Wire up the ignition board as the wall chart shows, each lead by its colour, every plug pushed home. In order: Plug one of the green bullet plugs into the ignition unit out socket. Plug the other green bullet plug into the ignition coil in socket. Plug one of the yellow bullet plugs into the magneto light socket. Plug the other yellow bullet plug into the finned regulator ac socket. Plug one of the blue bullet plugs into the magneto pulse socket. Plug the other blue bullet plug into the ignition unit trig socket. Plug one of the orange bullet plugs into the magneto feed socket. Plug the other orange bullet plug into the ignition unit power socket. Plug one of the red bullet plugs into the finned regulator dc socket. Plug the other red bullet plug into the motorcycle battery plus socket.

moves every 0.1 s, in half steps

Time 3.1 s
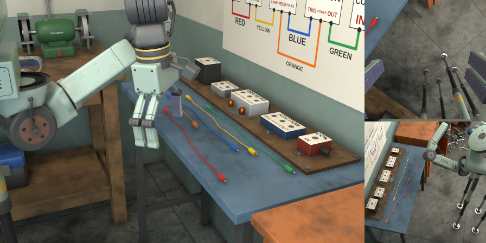C523 R489578427509599504459508409120e475551508

hold
B500502500
B501508500
B502516500
B503524500
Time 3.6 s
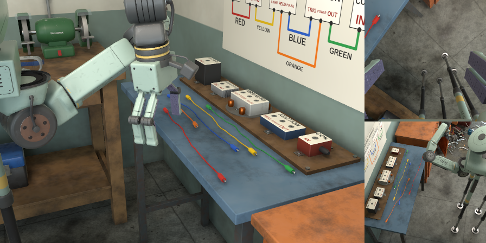C523 R488578431509599504459508409120e475551511

B504530500
B504535500
B505538501
B505540501
B505540500
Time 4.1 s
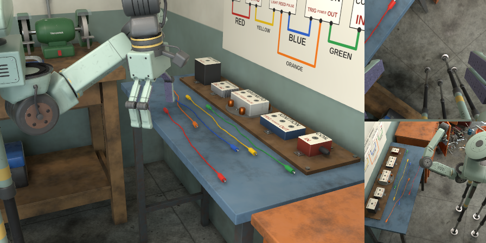C523 R484578450509599504459508409120e471551529

B505539500
B504535500
B504530500
B503523500
B502516500
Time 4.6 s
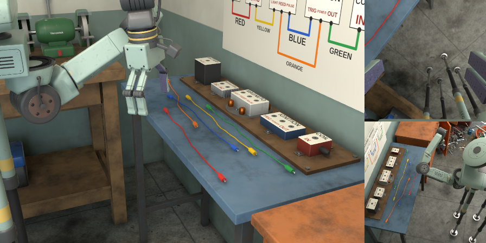C523 R481578466510599504459508409120e467551546

B501507500
hold
hold
hold
hold
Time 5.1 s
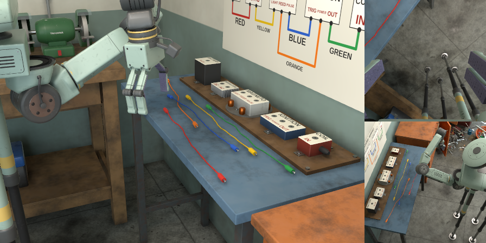C523 R481578466510599504459508409120e467551547

hold
hold
R522524510491496486460
R544548522485492471460
R561562535485492465460
R567562542491494463460
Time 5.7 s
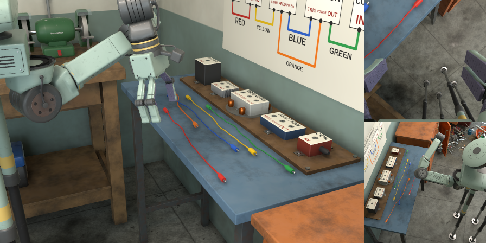C523 R488586470525597497464507407109e464558557

R572562551499498463460
R574556563508504464460e469548554
R574548577518510469460
R573538586526514475460
R565524593531518484460
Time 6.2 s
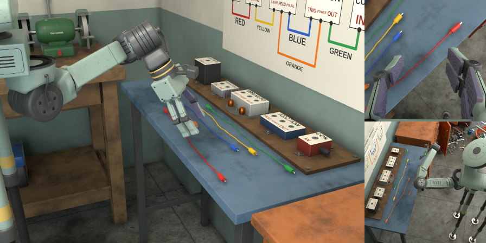C523 R508600487551586503463525410064e455569571

R556516600533522492460
R548508609533524498468
R543502612530526503500
R534498611526528509500
R529498613523528514500
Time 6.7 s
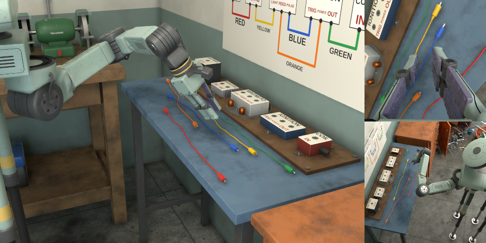C523 R520602514553584514445546430023e441571581

R522498617521526519500
R518498618518526524500e460506521
R512500612515524527500e474504512
R508504615512522532500e481500508
R503510612508520533500e490496503
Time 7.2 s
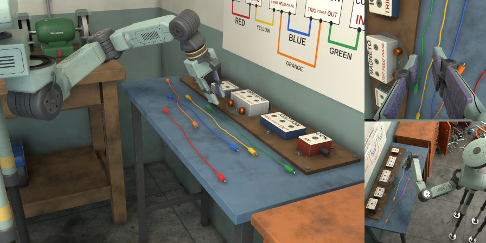C523 R524602544537592516422540451023e432572586

R498512609505518536500e500498500
R495518604501514537500e506478492
R491524599498510540500e512468486
R489528598498506540500e522474483
R489530585496504535500e528476481
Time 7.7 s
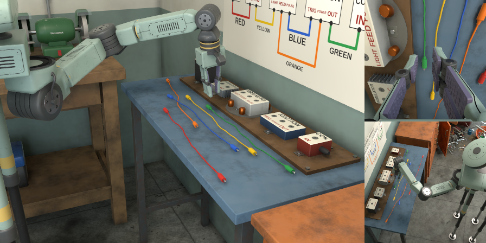C523 R523607571505599512408510461023e434568584

R492520555496502522500e519478486
R496506520
hold
R502500499502500499500
R502500499
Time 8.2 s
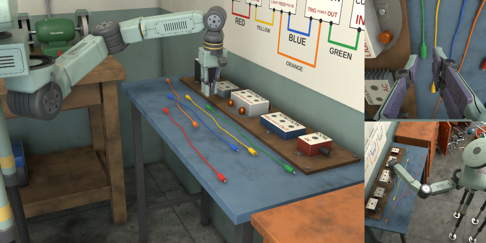C523 R522609579495599511408500462023e437565582

R500504500502500499496
R502524499
R503546503
R503558503
R503556501500498500500
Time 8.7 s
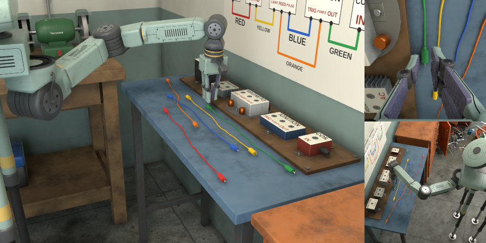C523 R523617579496599511408500462019e436569584

R500544500
R502530499
R500518500
R500510500
hold
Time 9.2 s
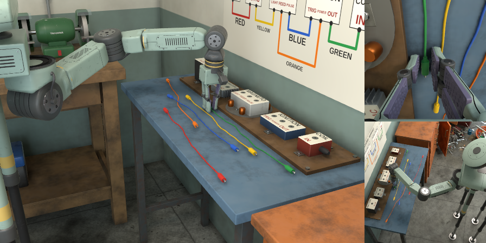C523 R523625579495599512408500461019e436572584

hold
R501500502500500500481
hold
R500500500
hold
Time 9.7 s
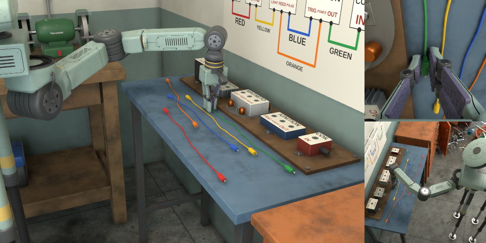C523 R523625579495599512408500461012e436572585

hold
hold
hold
hold
R500496500
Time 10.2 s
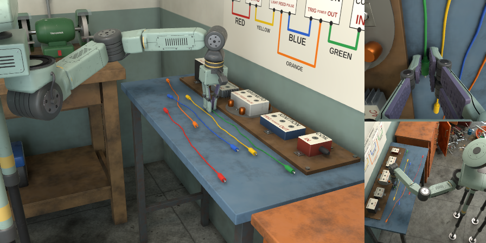C523 R523625579495599512408500461012e436572585

R500476500
R500456500
R500462500
hold
hold
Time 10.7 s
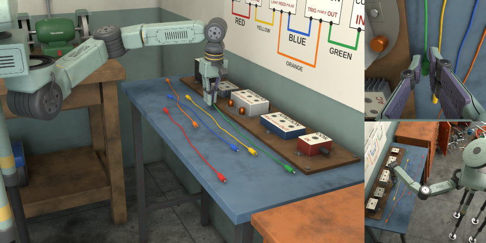C523 R523618579495599511408500461011e437569584

R500500500
R500498500498502501500
R499488503486504496500
R499478503472508492500
R497470505463510489500
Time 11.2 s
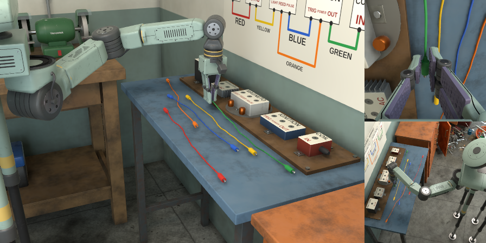C523 R523616579498600502407499464011e435571585

R497470503462512487500
R499470503462510487500
R499470503462508487500
R499468503462506487500
R499468503462506487500
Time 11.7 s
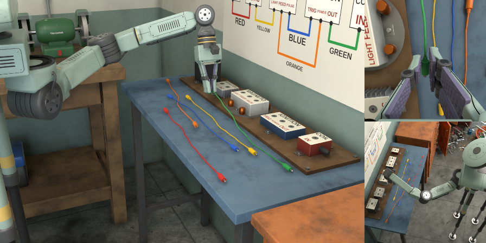C523 R522608580508595468404499472011e431577588

R501466502464504484500
R502466499464502484500
R502464499462498485500
R503466497462496487500
R503466495464494486500
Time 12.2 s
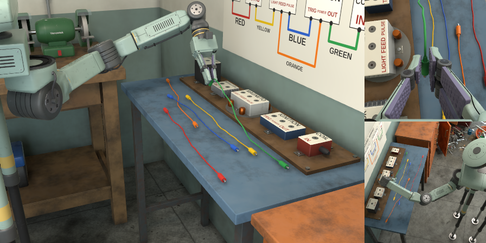C523 R523599580520577439404503472011e430583589

R504466492464492486500
R504466492462490485500
R506468492462488487500
R509470489465486488500
R510470484465482490500
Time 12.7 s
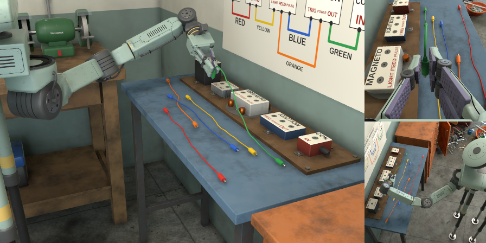C523 R524591578534551421408504462011e427593591

R509472482465482490500
R511474482464480490500
R512474479466478492500
R516476476467478494500
R516478472467476494500
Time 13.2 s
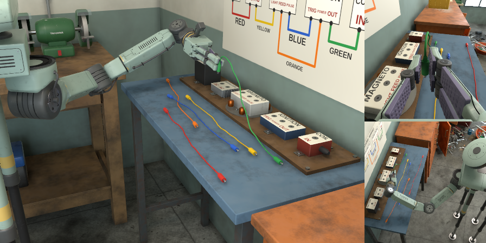C523 R527584572552524418416496446011e419607591

R518484471467476494500
R521486466469474493500
R522488464471474494500
R527492458471474494500
R531494453471472494500
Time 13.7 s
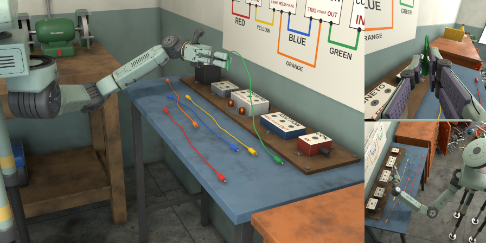C523 R533580563570499429430483431011e411623589

R537500444472470492500
R542506439476468491500e483536486
R551516430482466489500
R558524423488466489500
R555528428497472490500
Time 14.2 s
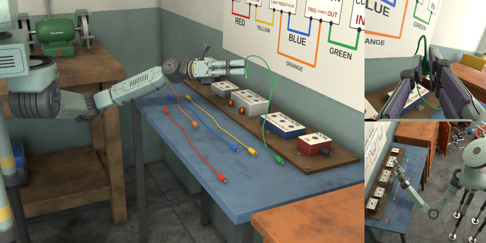C523 R545583546586481453450473418011e409629586

R547530437504478492500
R547532441508478493500e538334541
R556544443514476498500e572336517
R568556443520472504500e598356492
R569556447524470511500
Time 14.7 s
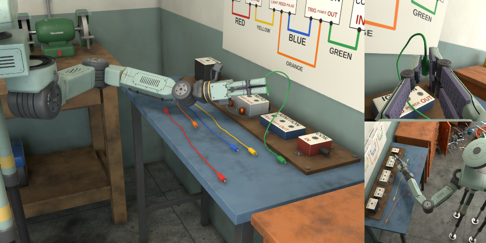C523 R559593529593480470466482407011e423595592

R560550458527472519500
R553542467524474524500
R549538476521476527500
R545532484516476531500e568400435
R536524489514478531500e553426442
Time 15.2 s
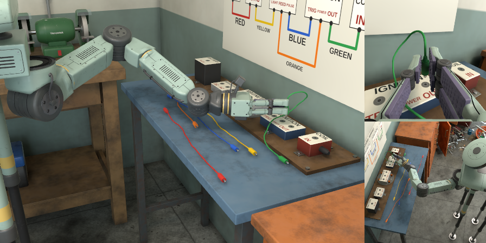C523 R572604522599503490490497401011e445567578

R520512492508484520500e532458463
R507506496503494510500e512486486
hold
hold
hold
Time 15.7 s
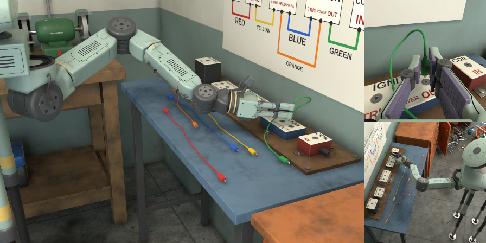C523 R575606521599513497497500400011e449562574

hold
hold
hold
hold
R504506499
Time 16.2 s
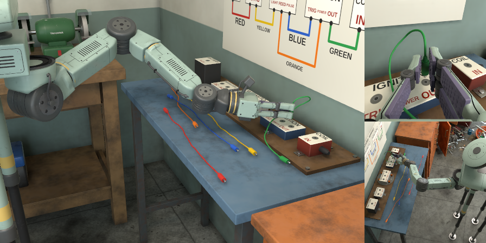C523 R575606521599513497497500400011e449562574

R506512498
R506516498
R504516499
R502518499
R502518499
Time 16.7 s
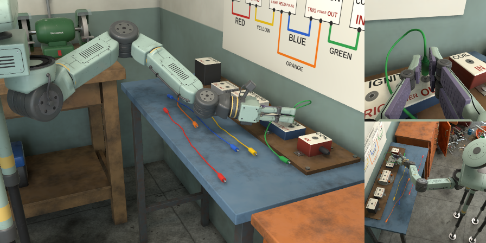C523 R576610520599513497497500400011e450565574

R500518500501500502500
R499520498499500504500
R500526500500500506500
R500532500
R500530500500500508500
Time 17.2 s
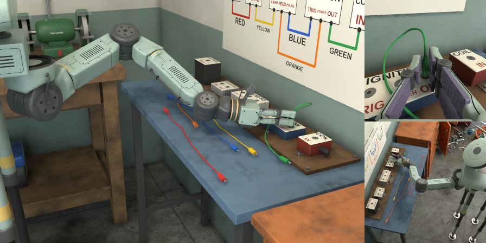C523 R576612520599512497497501400011e451568574

R500526500
R501514502499500504500
R499504503498500501500
R498500501
hold
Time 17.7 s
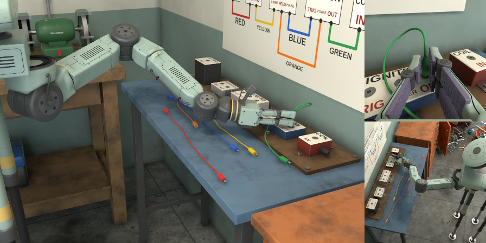C523 R576612520599513497497500400011e451567574

hold
R500510500501500502500
R500518500499500504500
R501528502500500506500
R501536502499500509500
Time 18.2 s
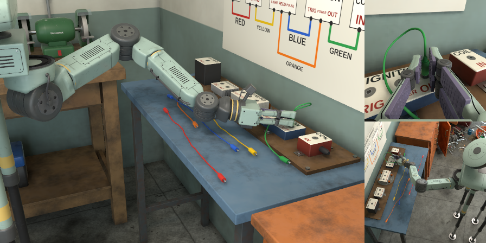C523 R576612520599513497497501400011e451568574

R501538502499500511500
hold
hold
hold
R500514500499502504500
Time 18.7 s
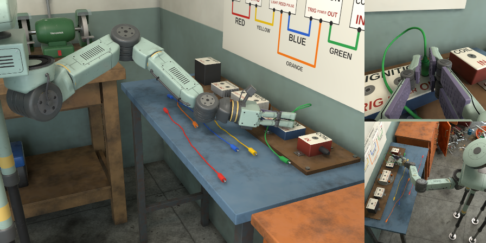C523 R576613520599513497497500400011e452568574

R500500500500502500500
R500496500
hold
hold
R498496501500500500511
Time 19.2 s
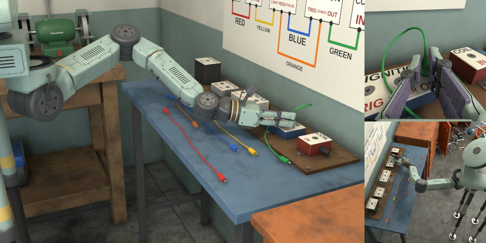C523 R576613520599514497497500400011e451568574

hold
hold
hold
hold
hold
R489498499
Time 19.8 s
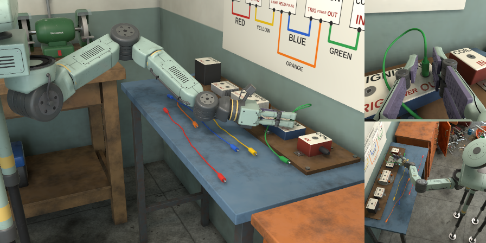C523 R576612520599514497497500400023e451567574

R473494500
R453486502493496498500e473482513
R440480502479488498500e466486519
R435474499468484499500
R437474501466482500500
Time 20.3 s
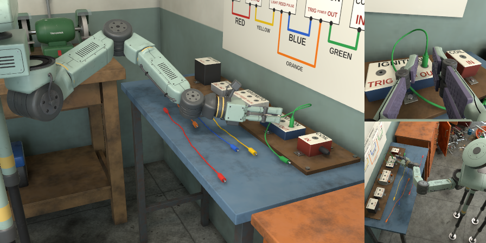C523 R564608520599513501503488401023e444564578

R439474500467480502500
R442476497465480502500
R448476493466478504500
R454480493468478506500
R459482490469478508500
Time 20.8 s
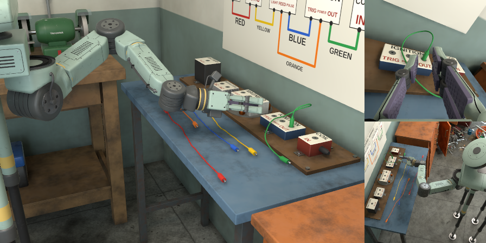C523 R550602520597519515521460411023e439564581

R465484490467480508500
R472486486468480510500
R478488484470480511500e519492486
R483488480471480513500
R490490480471480515500
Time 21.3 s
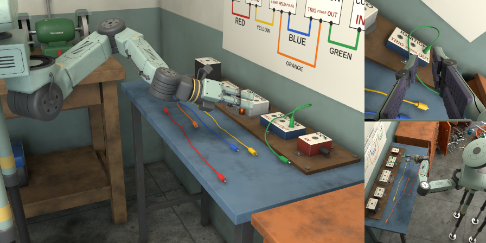C523 R543599516592531524538442428023e442563578

R495494476470480518500
R501496477470482518500
R507496475472482517500
R511498474472482517500
R516502470472482519500
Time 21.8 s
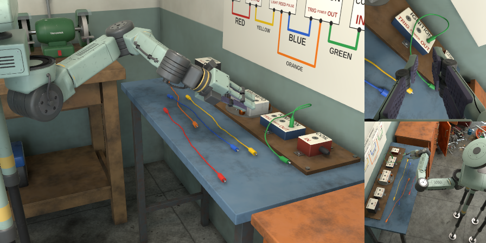C523 R543597510580554528560433456023e451564573

R522504468471482520500
R526504469471484520500
R528506468471484520500
R530508468473484521500e542508460
R534510467473482521500
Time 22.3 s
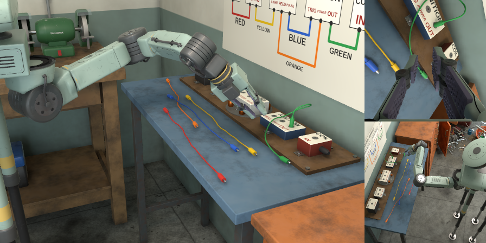C523 R549599501564574522577439483023e462568563

R534510468473482521500
R534512468473482521500
R535512470475482520500
R535514470475480520500
R533516471476480522500
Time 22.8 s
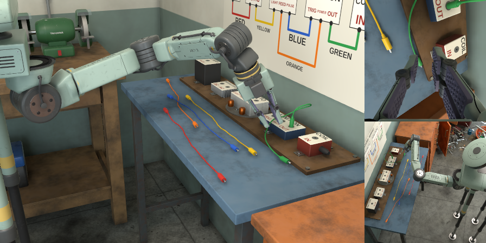C523 R558601493544589512588454510023e473572551

R530516474477480522500
R526516477480480523500
R523516480480478523500
R518518484480478523500
R517520488480478523500e517504455
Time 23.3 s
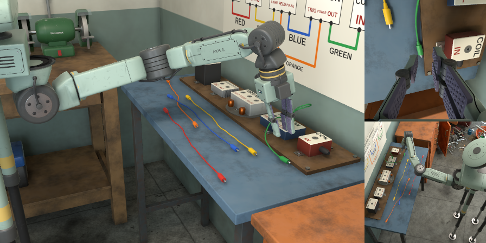C523 R565606488523597501591478534023e480575537

R512520492481478525500
R508518493482476524500
R505516496487482519500
R502508499492492509500
R500500500
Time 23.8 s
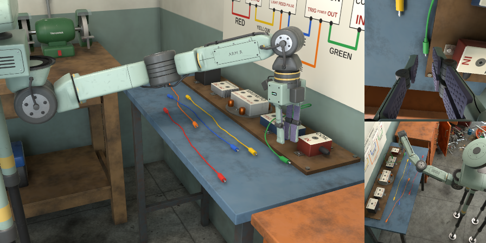C523 R567610486506599490587500550023e484576527

hold
hold
hold
R504514507502500506485
R510530513502500512500
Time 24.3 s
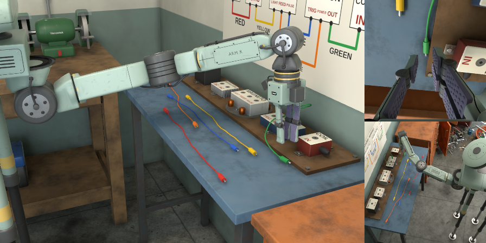C523 R567610487505599490587501550021e484576526

R515540514501500516500
R514538512501500516500
R507532510503500516500
R500522506502500514500e502490386
R496510501e499492429
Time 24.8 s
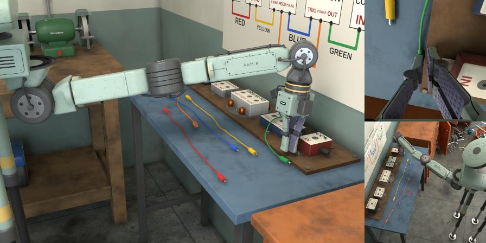C523 R569619490491599490586513550005e486576503

hold
hold
hold
hold
hold
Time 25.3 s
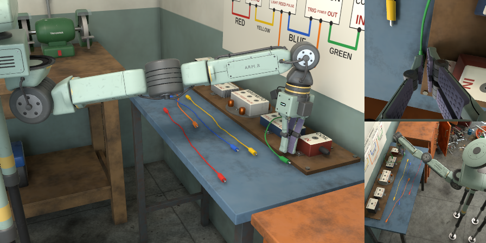C523 R569619490490599491586513550005e486575501

hold
R498500501e502512527
R496500499 B502499500
R490500503 B504498500
R488500502 B506497500
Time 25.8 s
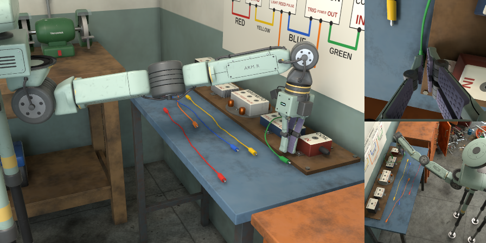C523 R569619490490599491586513550005e488578508

R484500503 B507497500
R484500501 B507496500
R482500502 B508496500
R480500502 B509496500
R480500502 B509496500
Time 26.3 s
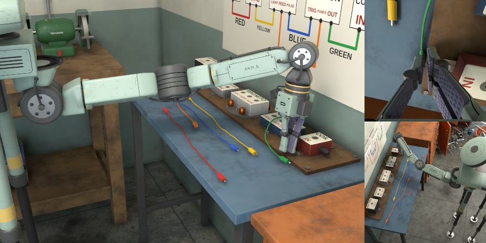C523 R569619490490599491586513550005e491584519

R482502503 B508496500
R484500501 B507497500
R487498500 B506497500
R490500501 B505498500
R494500500 B504498500
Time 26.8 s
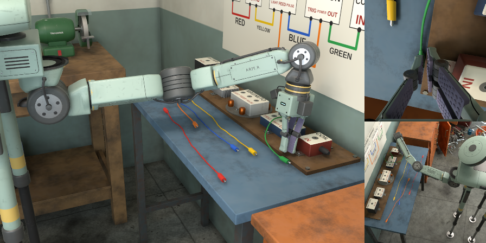C523 R569619490490599491586513550005e494588525

R496500499
hold
hold
hold
hold
R504508501500500506500
